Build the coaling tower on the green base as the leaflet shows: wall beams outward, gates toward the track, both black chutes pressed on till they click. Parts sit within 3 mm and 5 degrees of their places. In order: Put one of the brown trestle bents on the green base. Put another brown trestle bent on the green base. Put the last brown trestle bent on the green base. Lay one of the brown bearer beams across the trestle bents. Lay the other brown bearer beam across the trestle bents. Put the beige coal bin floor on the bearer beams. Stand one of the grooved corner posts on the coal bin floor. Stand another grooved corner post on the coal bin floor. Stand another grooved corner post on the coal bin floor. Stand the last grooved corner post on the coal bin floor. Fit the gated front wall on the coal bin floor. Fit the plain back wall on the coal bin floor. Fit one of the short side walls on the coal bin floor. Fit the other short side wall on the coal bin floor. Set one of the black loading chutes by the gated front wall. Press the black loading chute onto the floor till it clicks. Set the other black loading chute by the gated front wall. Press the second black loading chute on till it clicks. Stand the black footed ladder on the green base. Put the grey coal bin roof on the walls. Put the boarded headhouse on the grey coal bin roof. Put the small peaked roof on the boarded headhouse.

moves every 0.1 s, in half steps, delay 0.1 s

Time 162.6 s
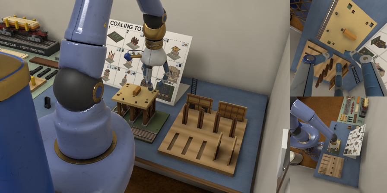C534 R519641480501600501535499594033t500475647i521512647m479513647e488517433

R606530478500478500500
R586528484500482500500
R562522488500488500500
R538514491499492498500
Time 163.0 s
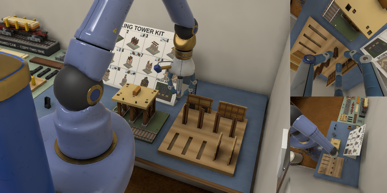C534 R541648474499600500520500598033t500475647i521512647m479513647e503524435

R522508495501496497500
R510504497
R502502499500498500500
hold
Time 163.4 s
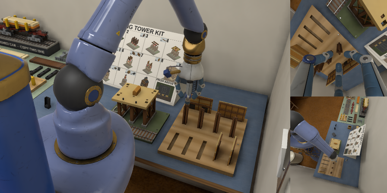C534 R547650473500600501516499599033t500475647i521512647m479513647e507526435

hold
hold
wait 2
R500514504500502500500
R501532506
